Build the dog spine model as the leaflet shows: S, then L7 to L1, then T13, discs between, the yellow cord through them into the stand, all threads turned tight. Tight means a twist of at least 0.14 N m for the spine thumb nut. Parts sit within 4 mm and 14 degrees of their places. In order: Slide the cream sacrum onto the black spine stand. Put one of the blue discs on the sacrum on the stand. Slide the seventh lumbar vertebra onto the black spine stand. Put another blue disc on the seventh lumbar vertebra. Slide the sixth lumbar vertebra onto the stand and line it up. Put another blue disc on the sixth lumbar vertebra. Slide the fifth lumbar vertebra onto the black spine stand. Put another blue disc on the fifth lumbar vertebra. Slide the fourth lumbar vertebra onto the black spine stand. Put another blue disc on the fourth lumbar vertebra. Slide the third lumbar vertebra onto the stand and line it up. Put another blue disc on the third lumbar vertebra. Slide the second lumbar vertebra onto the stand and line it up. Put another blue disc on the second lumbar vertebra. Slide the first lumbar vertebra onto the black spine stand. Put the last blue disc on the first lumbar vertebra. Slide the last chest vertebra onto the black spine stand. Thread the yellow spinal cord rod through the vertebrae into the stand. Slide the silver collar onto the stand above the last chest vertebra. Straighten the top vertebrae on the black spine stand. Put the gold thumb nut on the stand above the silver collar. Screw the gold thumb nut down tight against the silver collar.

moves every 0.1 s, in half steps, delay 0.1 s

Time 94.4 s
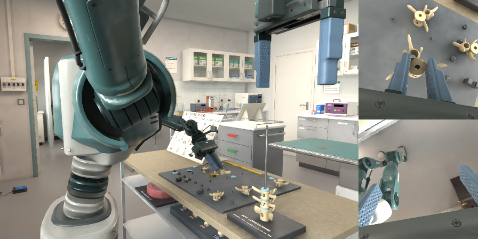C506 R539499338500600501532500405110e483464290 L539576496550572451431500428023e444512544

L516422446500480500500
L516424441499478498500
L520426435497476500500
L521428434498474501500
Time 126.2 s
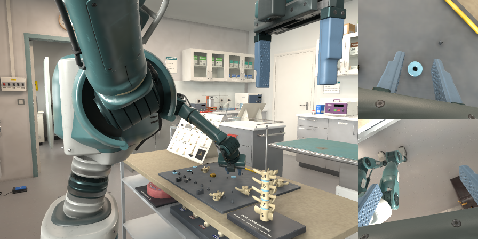C506 R539499338500600501532500405110e483465290 L560591524523571567594501466039e494512523

L502510499500500500497
hold
L499502498500500500497
hold
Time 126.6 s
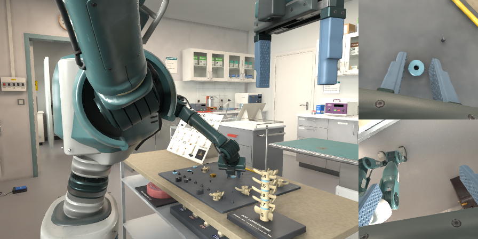C506 R539499338500600501532500405110e483465290 L560593524524571567594501466034e494513522

L500502500500500500497
hold
L498502501500500500497
hold
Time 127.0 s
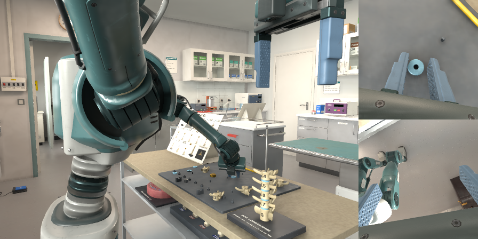C506 R539499338500600501532500405110e483465290 L560593524524570567594501466028e494513522

L498502501498500501497
hold
L500502500500500500497
hold
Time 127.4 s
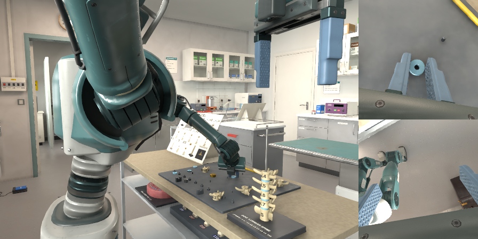C506 R539499338500600501532500405110e483465290 L560593524524571567594501466022e494513522

L500502500500500500497
L500498500500500500497
L500478500
L502452499500502500497
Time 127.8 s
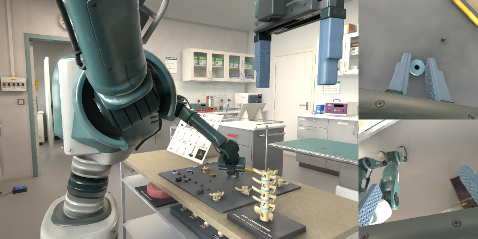C506 R539499338500600501532500405110e483465290 L560593524524570567594501465021e494513522

L503428488500506500500
L502416473500512500500e491446515
L502416452500520500500
L501422438500526500500
